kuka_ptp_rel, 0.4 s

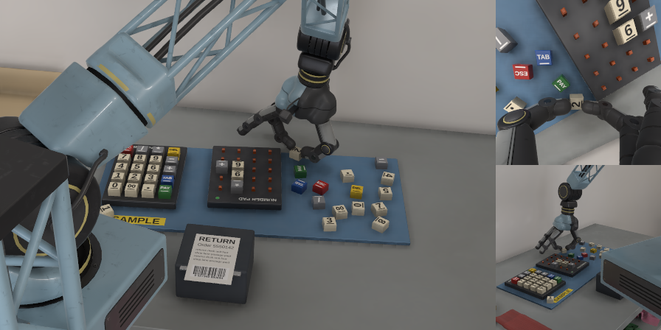R joints 26 60 27 88 -25 38 -70, 802 -67 40, 2 14 -99, 19 97 14, 16, tips 0 -24 158, 30 115 164, 0 15 160, -30 116 164. Torso joints 582. Camera -520 -524 998, 75 32 -58, 41 -91 3

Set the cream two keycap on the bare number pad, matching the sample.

PTP_REL {A1 -8.57, A2 -8.43, A3 -9.55, A4 10.78, A5 9.62, A6 -10.82, A7 30.31}
GRIP(0.6)
SET_index({index_x 0.0, index_y -9.5, index_z 6.0})
SET_ring({ring_x 0.0, ring_y -6.6, ring_z 4.2})
